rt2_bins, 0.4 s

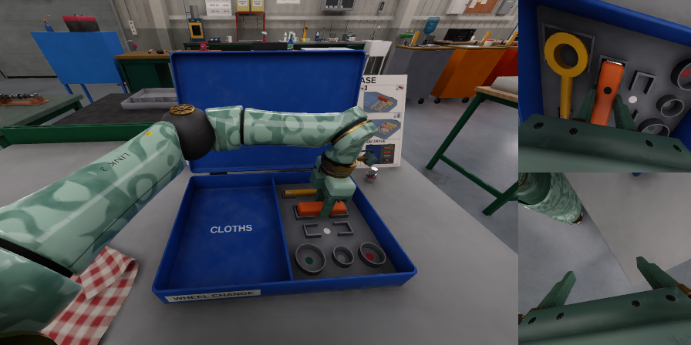R 390 -328 148, 1 0 -100, 98 18 1, 110. L 575 26 36, -1 3 -100, -87 -49 -1, 32. Base. Head 25 39. Camera 220 37 401, 71 33 -62, 43 -90 0

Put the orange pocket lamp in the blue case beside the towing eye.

0 128 128 128 128 128 128 0 128 129 126 124 127 128 198 128 128 128 128 128
